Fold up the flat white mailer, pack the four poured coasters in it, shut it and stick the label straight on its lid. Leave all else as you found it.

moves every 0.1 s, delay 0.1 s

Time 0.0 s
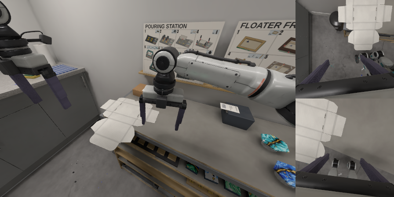C535 R508586322500600500597500477128e573529286 L405559325500600500597500477128e370504260 E513535

hold
E490500
E466500
E432500
E402500
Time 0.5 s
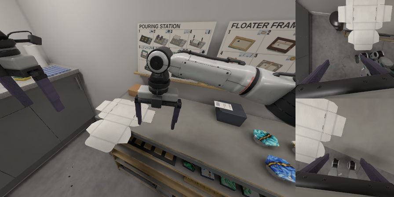C535 R501586323500600500599500485128e568529292 L398559318500600500599500485128e368504250 E509535

E385501
E385501
E404501
E437500
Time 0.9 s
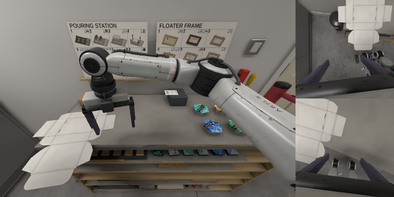C536 R458586315500600500595500532128e532529319 L369559264500600500595500532128e373504190 E481535

hold
hold
hold
hold
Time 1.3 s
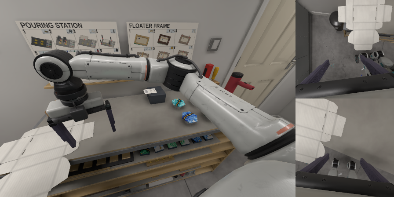C536 R445586308500600500589500546128e518529323 L365559244500600500589500547128e381504171 E472535

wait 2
E499500
E487500
E465500
E445500
E443500
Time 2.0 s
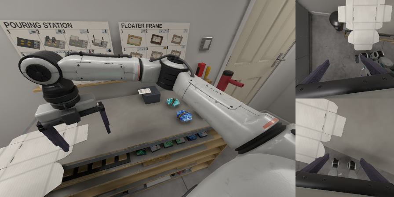C536 R439586304500600500584500554128e510529325 L365559233500600500584500554128e387504162 E467535

E460500
hold
hold
hold
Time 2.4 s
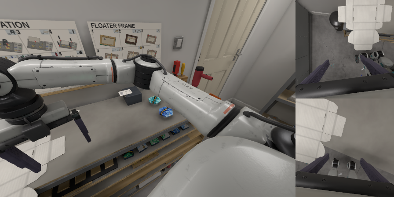C536 R427586293500600500574500567128e494529326 L366559211500600500574500567128e400504145 E458535

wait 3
E503500
E519500
E547500
E581500
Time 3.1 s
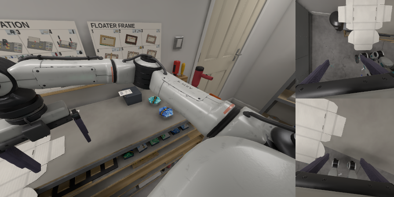C536 R428586294500600500575500566128e495529326 L366559213500600500575500566128e398504146 E459535

E612500
E632500
E639500
E632500
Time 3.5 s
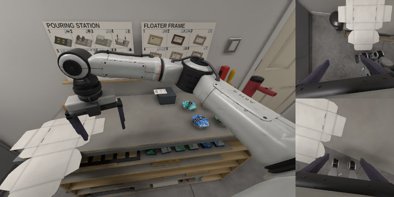C536 R460586316500600500596500530128e534529318 L370559267500600500595500530128e372504193 E483535

E611500
E580500
hold
hold
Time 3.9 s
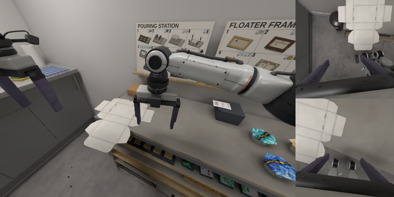C536 R506586323500600500598500479128e572529287 L404559324500600500598500479128e370504258 E512535

hold
hold
hold
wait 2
B498500497
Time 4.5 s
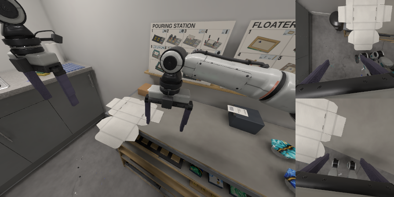C536 R513586322500600500596500472128e576529282 L411559330500600500596500472128e372504267 E516535

B488500486
B473501470
L501499498 B458502455
R501498498 L501498498 B448502444
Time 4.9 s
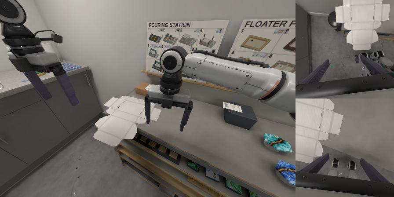C536 R513586321500600499596500472128e576529281 L411560330500600499596500472128e372504266 E516536

R501499499 B445503440
B448503442
B456502451
B468501464
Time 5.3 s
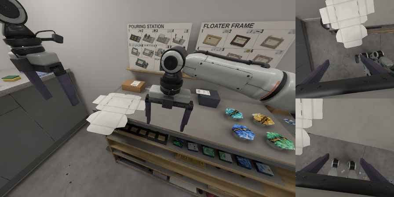C535 R513586322500600500596500472128e576529282 L411559330500600500596500472128e372504267 E516535

R500501501 B484501481
B500500490
R499502502 L498502502 B513500484
L500501502 B524499469
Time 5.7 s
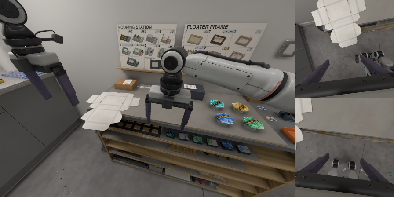C535 R513586322500600500596500472128e576529282 L411559330500600500596500472128e372504267 E516535

L502500501 B534499453
B541498441
R501500501 L502501502 B545497434
R501500500 B547497432
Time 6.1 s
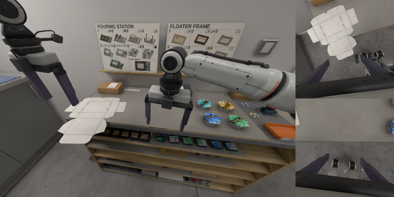C536 R513586322500600500596500472128e576529282 L411559330500600500596500472128e372504267 E516535

B545497434
B541497440
B534498450
B524499464
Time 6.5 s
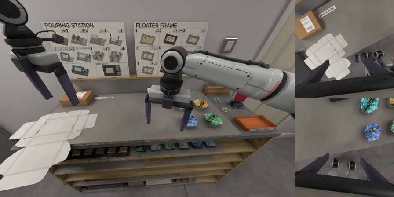C536 R513586321500600500596500472128e576529281 L411560330500600500596500472128e372504267 E516536

L498499498 B513500480
B504500496
R498499499 L498500498 B502500512
B504500527
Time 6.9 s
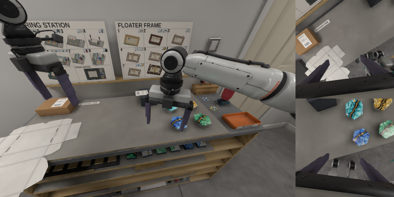C536 R513586321500600500596500472128e576529282 L411559330500600500596500472128e372504267 E516535

R499500501 L499501500 B508500540
R499500501 B511500551
L499500500 B513501560
R499500500 L499500500 B515501567
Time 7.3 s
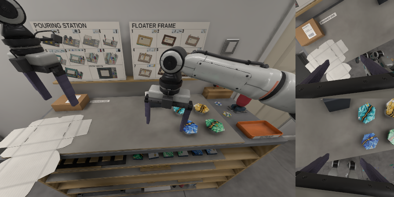C536 R513586322500600500596500472128e575529282 L410559330500600500596500472128e372505267 E516535

B516501572
B515501573
R500500500 B514501571
B514501566
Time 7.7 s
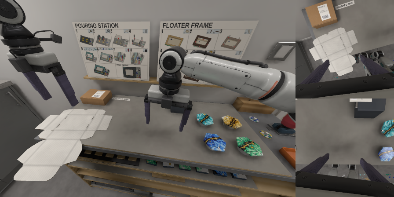C536 R512586322500600500596500472128e575529282 L410559330500600500596500472128e371505266 E516535

B512501559
B510501549
B507500536
B505500523
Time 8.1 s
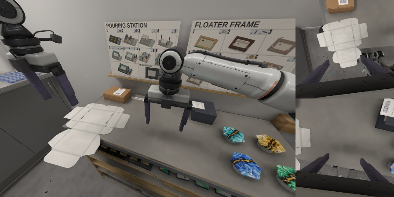C536 R512586322500600500596500472128e575529282 L410559330500600500596500472128e372505266 E516535

R502500500 L501499500
L501500501
L501500500
hold
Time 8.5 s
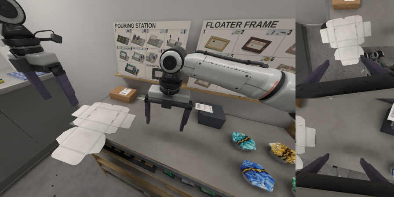C536 R513586322500600500596500472128e575529282 L410559330500600500596500472128e372505267 E516535

L500500500
hold
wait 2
L498500501
L494500503501500499500
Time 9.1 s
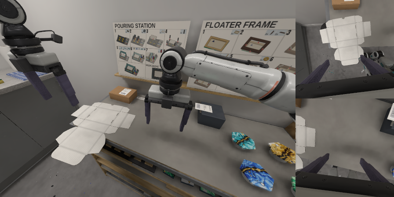C536 R513586322500600500596500472128e576529282 L410559330500600500596500472128e372504267 E516535

L490501504502501497500e494507495
L486501506502501496500e493509494
L483502508503501496500e493511494
L480504509503502496500e491514493
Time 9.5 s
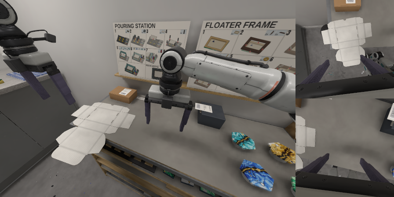C536 R513586322500600500596500472128e576529282 L406560332505600503596496471128e370507265 E516535

L478505510504502495500e490517493
L476508511504503495500e490520494
L475512512505504494500e490523495
L475515512505505494500e491525496
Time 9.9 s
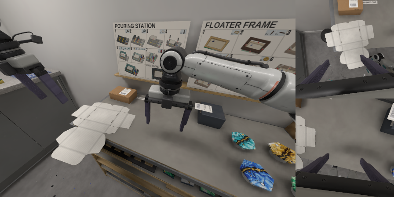C536 R513586322500600500596500472128e576529282 L396563337513599508594490467128e366515262 E516535

L476519513505507495500
L479523515504508495500
L483526516504509495500e496530506
L488528518505511496500e498531510
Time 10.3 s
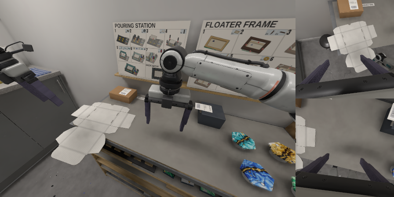C536 R513586322500600500596500472128e576529282 L386571343524596513588484456128e362526262 E516535

L494529521506514497500e500528515
L498530522505515499500
Re500500499 L503528524505516500500e507524522
L508526525505518501500e509519524
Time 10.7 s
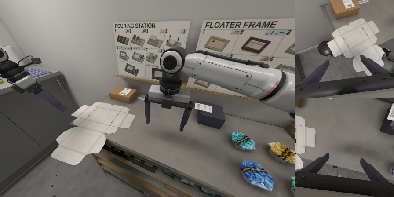C536 R513586322500600500596500472128e576529282 L384584352531594514576484437128e363540269 E516535

L511522527506519502500e511512525
L513519526506520504500e513509525
L512513524505522506500e515503526
L510508520504523508500e516499525
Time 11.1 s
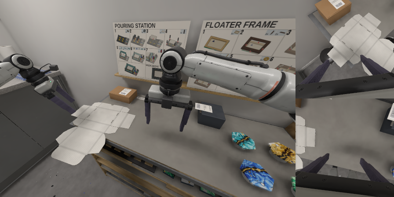C536 R513586322500600500596500472128e576529282 L389594363532594512554493416128e368546280 E516535

L507503517504523509500e515496522
L504500513503522509500e514494520
L500496510502522509500e513490518
L497493507501521510500e511487515
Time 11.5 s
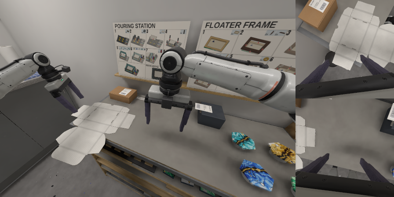C536 R513586322500600500596500472128e576529282 L391595370523597507522502402128e375545291 E516535

Re500501500 L494490505501520510500e510485512
L492488504500518509500e510485509
L491486503500515508500e508485508
L491486502499513507500e508486506
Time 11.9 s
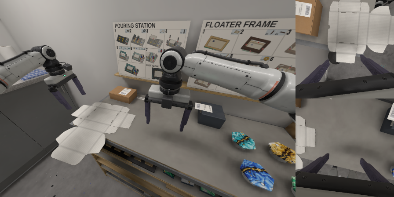C536 R513586322500600500596500472128e575529282 L388590372511599503492503400128e380538296 E516535

L492488500499511506500
L493490501499509505500
L494491501500506504500
L496494500500504503500
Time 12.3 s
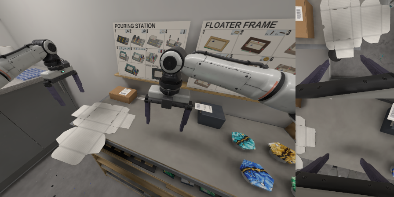C536 R513586322500600500596500472128e576529282 L385585373502600500476501403128e383534299 E516535

L497497499500502502500e500495500
L499499500
hold
hold
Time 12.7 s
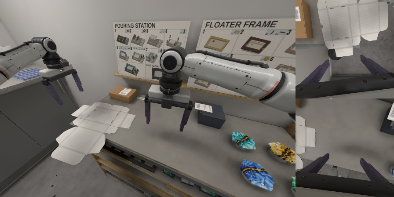C536 R513586322500600500596500472128e575529282 L384583373500600500474500403128e383532299 E516535

R500500500500481500460 L500516500
R500500500500461500460 L500532500
R500500500500454500460 L500537500
R500500500500454500460e500500500 L500531500
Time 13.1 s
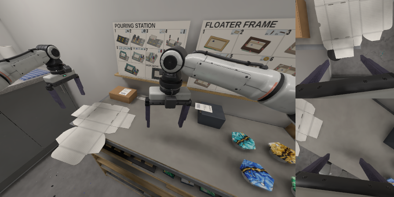C536 R513585322500600500600500509112e576530282 L384592373500600500474500403128e382535298 E516535

R500500500500454500460 L500520500
R502501500501456500460 L500510500
R510503499503468503460
R520505499505482507460
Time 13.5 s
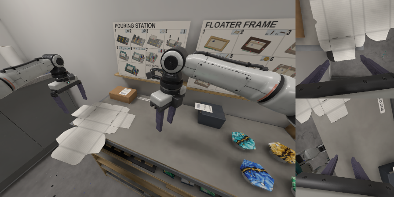C536 R513586322499600501573500568044e576531282 L384600373500600500474500403128e381538298 E516535

R525505498506489510464 L501500500499501500500
R525505498507490510500
R525506498507490510500 L500500500500500500500
R525505497506490510500e539514472 L499500499
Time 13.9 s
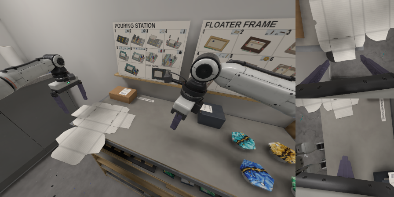C536 R524588321484598509559502581000e593537275 L384600373500600499473499404128e382538298 E516535

R525505497506490509500
R524505497506490509500 L500500500
R523505497505490509500
R521504498505491508500
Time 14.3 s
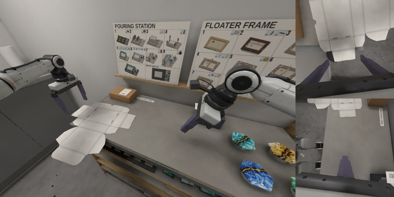C536 R535591320468594515545501589000e609544262 L384601373500600500473500404128e381539298 E516535

R514503499504494505500
R506501499502497502500
hold
R501500500
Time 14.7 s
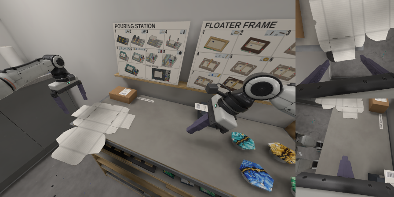C536 R540592319461591516538500592000e615548254 L384601373500600500473500404128e381539298 E516535

hold
hold
L501513500
L501526501
L501527501500501500500
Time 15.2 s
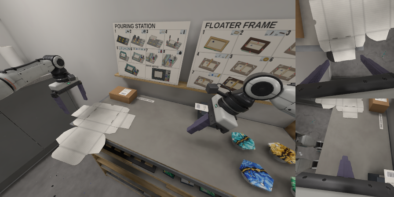C536 R540592319461591516538500592000e615548254 L384603373500600500473500404128e381539298 E516535

L501519501
L500510500
L500503500
hold
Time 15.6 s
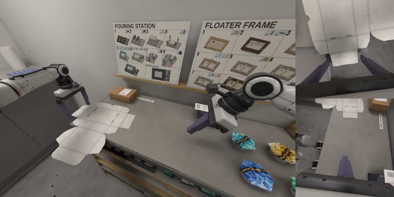C536 R540592319461591516538500592000e615548254 L385611373500600500473500404128e382542298 E516535

L500499500500500500470
hold
L500500500
hold
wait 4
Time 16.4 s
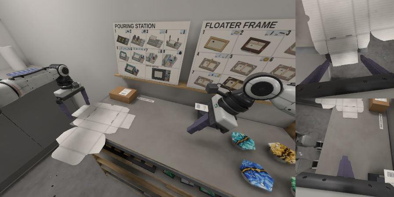C536 R540592319461591516538500592000e615548254 L385611373500600500473500404127e382542298 E516535

hold
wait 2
L500497500500500500491
L501495499
L509496497
